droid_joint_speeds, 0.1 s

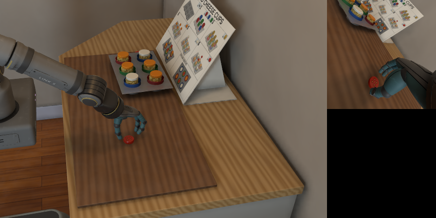R joints 94 45 66 114 -17 25 -49, 441 -185 39, 0 0 -100, 94 34 1, 45, tips 12 11 105, 18 68 105, 3 68 105. Torso joints 533. Base. Camera 286 -1123 788, 22 79 -57, 97 -25 3

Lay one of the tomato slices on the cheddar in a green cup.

[-0.06, 0.07, -0.10, 0.01, -0.04, -0.08, -0.02, 0.56, -0.001, 0.051, 0.000, 0.000, -0.041, 0.000, 0.000, -0.041, 0.000, 0.000, 0.000, 0.000, 0.00]
